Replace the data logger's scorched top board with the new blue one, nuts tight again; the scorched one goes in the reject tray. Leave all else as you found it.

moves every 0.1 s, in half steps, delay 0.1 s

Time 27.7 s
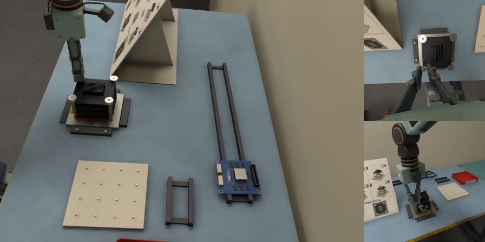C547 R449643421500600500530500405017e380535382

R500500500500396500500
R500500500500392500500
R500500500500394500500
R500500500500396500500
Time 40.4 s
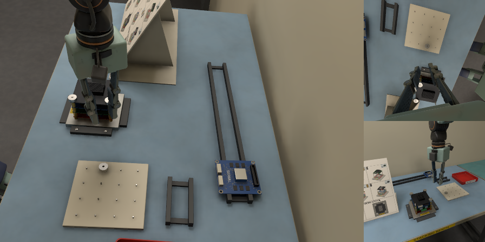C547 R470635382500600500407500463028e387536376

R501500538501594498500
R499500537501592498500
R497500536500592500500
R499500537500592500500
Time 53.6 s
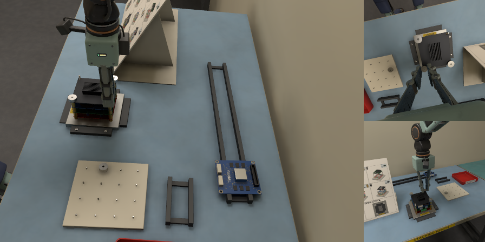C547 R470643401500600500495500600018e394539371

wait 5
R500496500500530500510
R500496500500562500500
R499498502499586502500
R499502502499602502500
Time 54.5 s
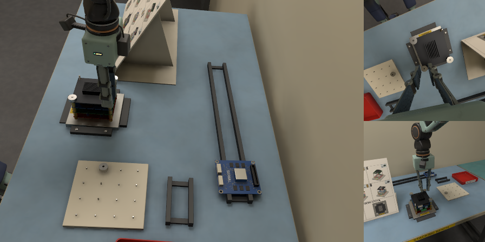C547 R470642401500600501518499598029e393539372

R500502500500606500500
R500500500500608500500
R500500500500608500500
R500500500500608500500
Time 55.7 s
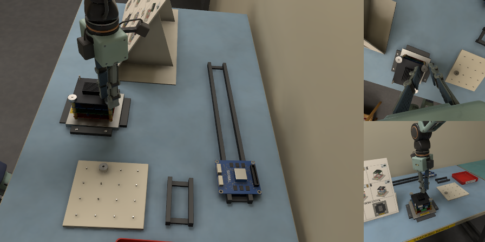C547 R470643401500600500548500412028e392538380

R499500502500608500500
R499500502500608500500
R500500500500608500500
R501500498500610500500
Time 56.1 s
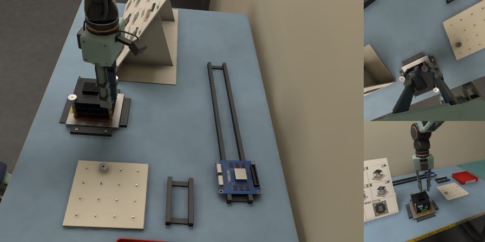C547 R470643401500600500468500405028e391538382

R500500500500608500500
R500500500500610500500
R500500500500608500500
R500500500500608500500
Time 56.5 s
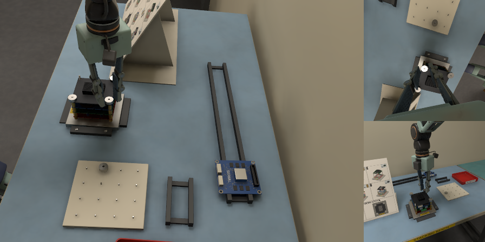C547 R470643401500600500408500460028e391538384

R500500500500608500500
R500500500500610500500
R500500500500608500500
R500500500498606499500
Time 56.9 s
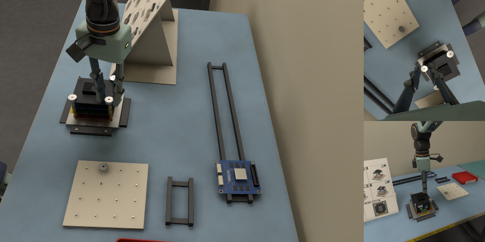C547 R470643401499600500408499540028e391538386

R500500500498590499500
R500500500500568500484
R500500500500512500500
R500500500500454500500
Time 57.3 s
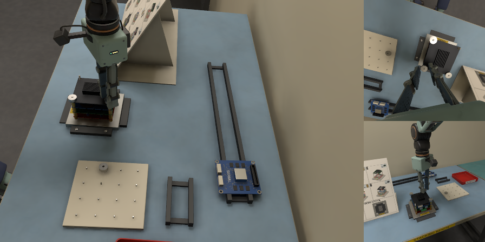C547 R470643401500600500454500589028e390538388

R498500499500416500500
R498500499500400500500
R500500500500392500500
R500500500500392500494
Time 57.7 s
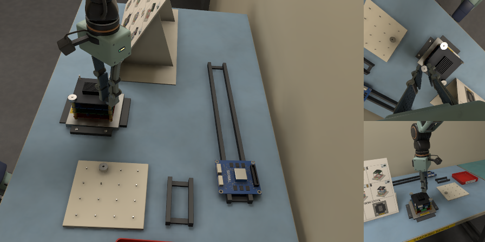C547 R470643401500600500415500553017e390538386

R500500500500390500500
R500500500500392500500
R500500500500392500500
R500500500500390500500
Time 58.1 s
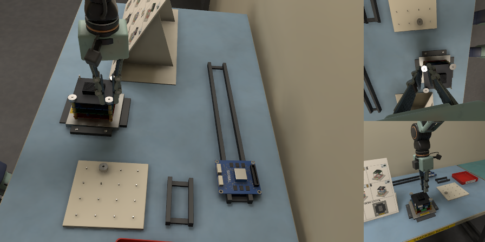C547 R470643401500600500404500474017e391538385

R500500500500392500500
R500500500500394500500e505502484
R500500500500390500500
R500500500500392500500
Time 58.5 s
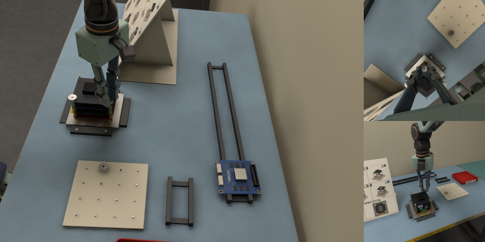C547 R469643401500600500454500411017e391538382

R502500501499390502500
R502500501499390502500
R502500501500390500500
R502500501501394498500
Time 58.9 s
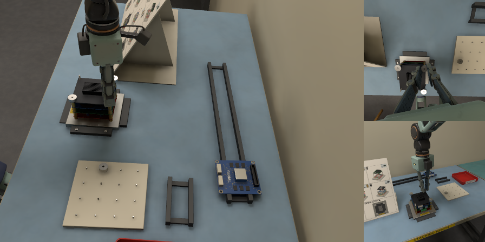C547 R469643401500600500535500407017e392538380

R502500501500390500500
R502500501500390500500
R502500501500390500500
R500500503502390501500
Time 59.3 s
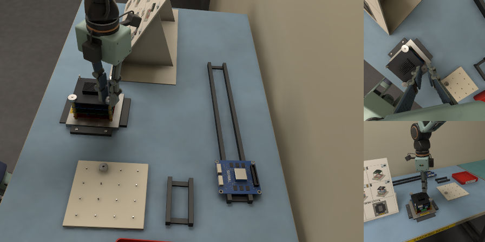C547 R470643401500600500592500462017e392538378

R500500503502392501500
R499500502500390500500
R499498502500390500500
R499498502502392501500
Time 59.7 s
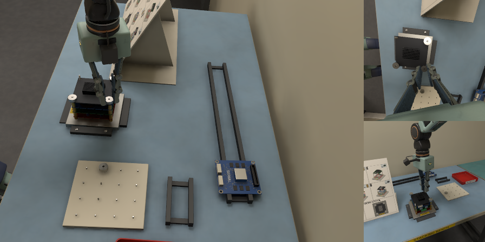C547 R470643401500600500590500543017e393539375

R499498502502392501500
R499498502500394500500
R499498502500406500500
R499498502500428500500
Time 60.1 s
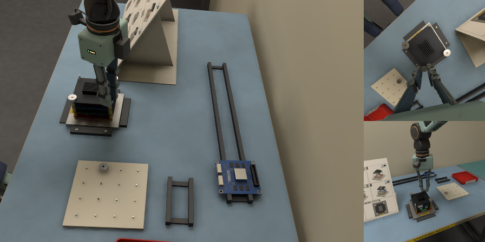C547 R470643401500600500530500595017e394539373

R499498502500458500500
hold
hold
hold
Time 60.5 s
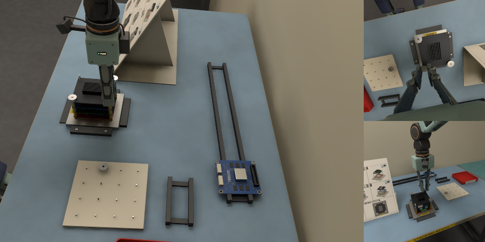C547 R470643401500600500495500600017e394539371

R500498500502532501511
R500498500502564501500
R499500502500586500500
R498500499498602499500
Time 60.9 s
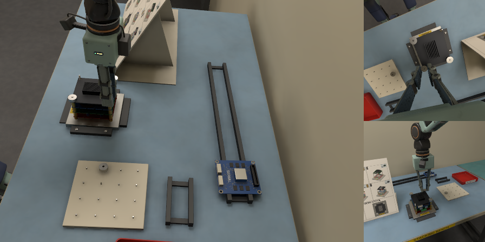C547 R470642401500600500518500598024e394539372

R500500500500608500500
R500500500500610500500
R501500498500608500500
R500500500500610500500
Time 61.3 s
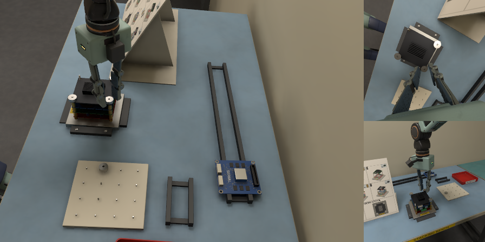C547 R470642401500600500583500556028e393539375

R500500500500608500500
R500500500500610500500
R500500500500608500500
R500500500500608500500
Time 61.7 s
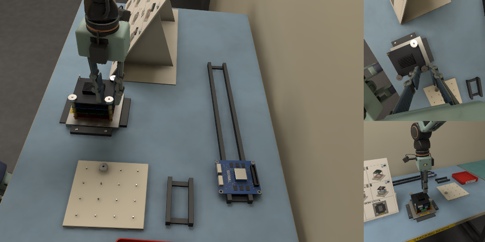C547 R470642401500600500597500476028e392538378

R500500500500608500500
R500500500500610500500
R500500500500610500500
R500500500500610500500
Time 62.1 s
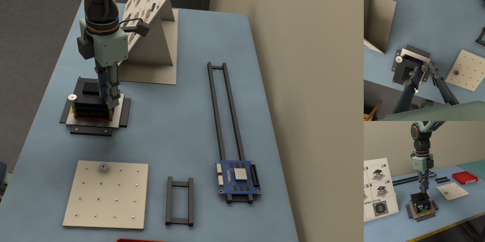C547 R470642401500600500548500413028e392538380

R500500500500606500500
R500500500500608500500
R498500499500610500500
R500500500500610500500
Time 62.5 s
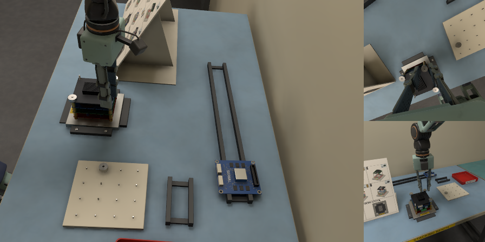C547 R470642401500600500468500405028e391538382

R500500500500608500500
R500500500500608500500
R500500500500610500500
R500500500500610500500
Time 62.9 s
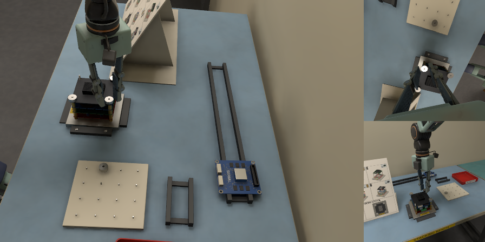C547 R470642401500600500409500460028e391538384

R500500500500610500500
R500500500500606500500
R500500500498608499500
R500500500498604499500
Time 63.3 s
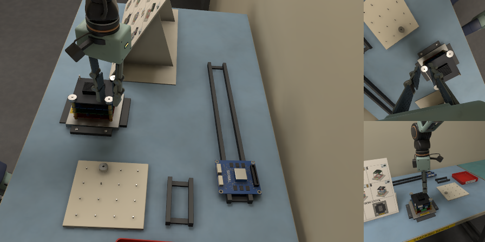C547 R470642401500600500409499541028e390538386

R500500500500592500500
R500500500500568500484
R500500500500512500500
R500500500500456500500
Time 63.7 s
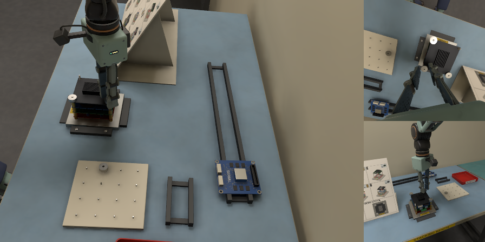C547 R470642401500600500454500589028e390538387

R500500500500418500500
R500500500500398500500
R500500500500394500500
R500500500500390500500
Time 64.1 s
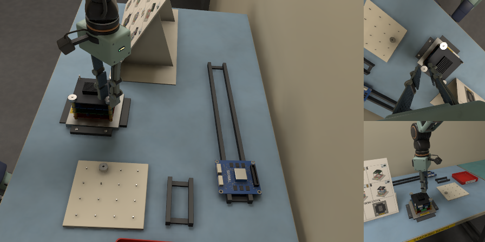C547 R470642401500600500415500553021e390538386

R500500500500390500500
R500500500502392501500
R500500500502392501493
R500500500500392500504
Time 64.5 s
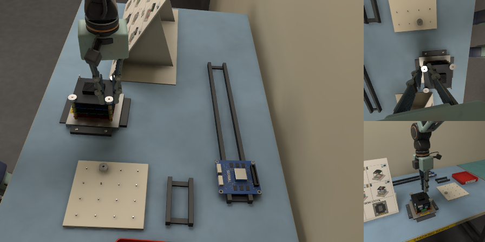C547 R470642401500600500401500484018e390538384

R500500500500392500500
R500500500500390500500
R500500500500392500500
R500500500500390500500
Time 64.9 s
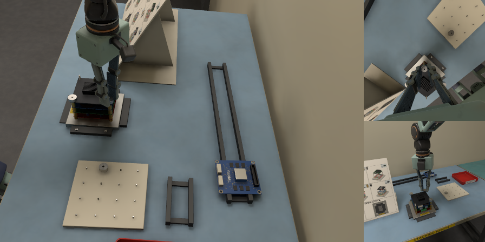C547 R470642401500600500454500411018e391538383

R500500500500392500500
R500500500500392500500
R500500500500390500500
R500500500500392500500e505502484
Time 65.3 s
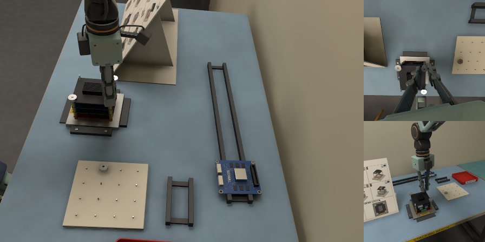C547 R470642401500600500535500406018e391538381

R500500500500392500500
R500500500500390500500
R500500500500390500500
R500500500500392500500
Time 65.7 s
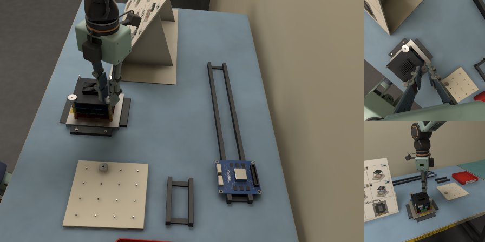C547 R470642401500600500593500463018e392538378

R500500500500392500500
R500500500500394500500
R500500500500392500500
R500500500500390500500
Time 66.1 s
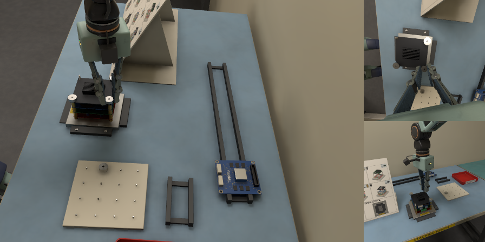C547 R470642401500600500591500542018e393539375

R500500500500390500500
R500500500500394500500
R500500500500410500500
R500500500500426500500
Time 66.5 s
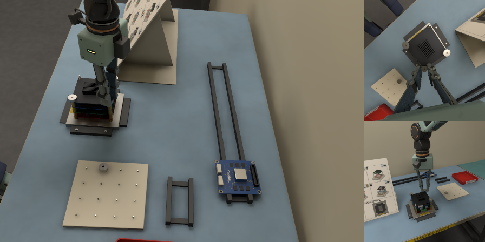C547 R470642401500600500540500592018e394539373

R500500500500458500500
hold
hold
hold
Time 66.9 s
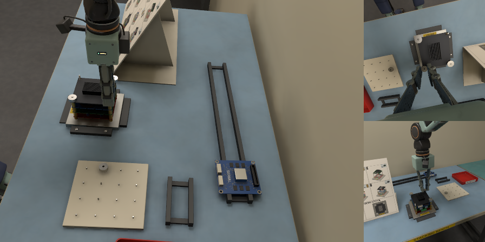C547 R470642401500600500496500600018e394539371

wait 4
R500502500500528500510
R500502500500558500500
R500502500500580500500
R500500500500594500500
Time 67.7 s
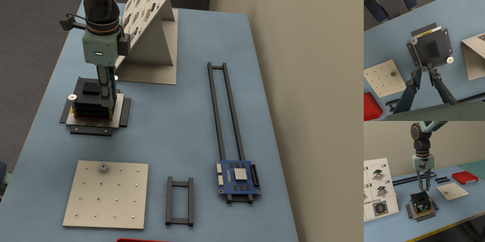C547 R470643401500600500518500598026e394539372

R500500500500602500500
R500498500500600500500
R500498500500602500500
R500500500500602500500
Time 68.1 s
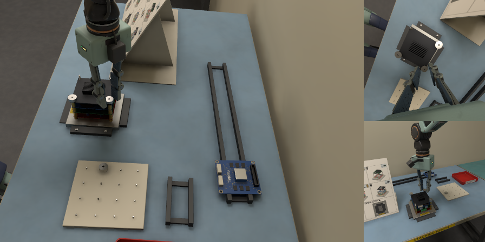C547 R470642401500600500579500561028e393539375

R500502500500600500500
R500500500500602500500
R500500500500602500500
R500500500500602500500
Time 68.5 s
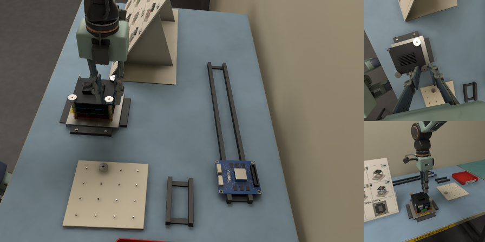C547 R470642401500600501599500488028e392538377

R500500500499602502500
R500500500500602500500
R500500500500602500500
R500500500500600500500
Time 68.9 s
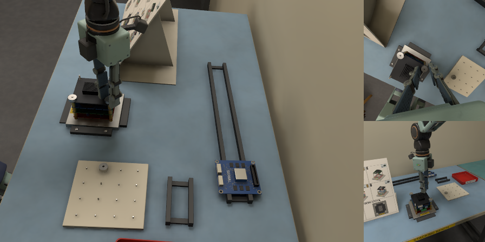C547 R470643401500600500562500421028e392538379

R500500500500600500500
R500500500500598500500
R500500500500588500500
R500500500500564500481
